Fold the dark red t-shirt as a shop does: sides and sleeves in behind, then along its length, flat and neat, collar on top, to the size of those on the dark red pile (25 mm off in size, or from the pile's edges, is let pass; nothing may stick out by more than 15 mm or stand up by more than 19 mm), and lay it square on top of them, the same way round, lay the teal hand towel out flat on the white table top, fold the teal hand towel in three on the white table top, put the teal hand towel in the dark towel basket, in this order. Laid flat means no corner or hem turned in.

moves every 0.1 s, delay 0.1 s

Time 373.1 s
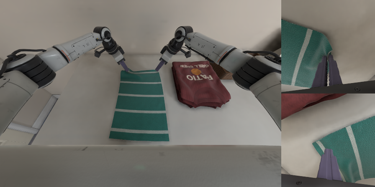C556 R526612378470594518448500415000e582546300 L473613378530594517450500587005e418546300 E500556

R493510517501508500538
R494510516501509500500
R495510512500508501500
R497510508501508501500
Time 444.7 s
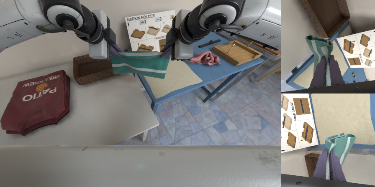C556 R523564349483578561500561421008e605528289 L472564349517577561500438579010e390528288 E500556

R500500500 B504500514
B503500513
B503501512
B503500511
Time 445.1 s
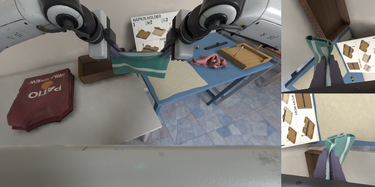C556 R523564349483578561500561421008e605528289 L472564349517578561500438579010e390528288 E500556

B503500509
B503500508
B502500507
B501500506
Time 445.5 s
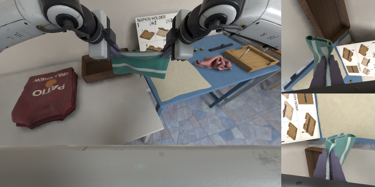C556 R523563349483578561500561421008e605527289 L472564349517578561500438579010e390528288 E500556

B501500504
hold
B500500501
hold
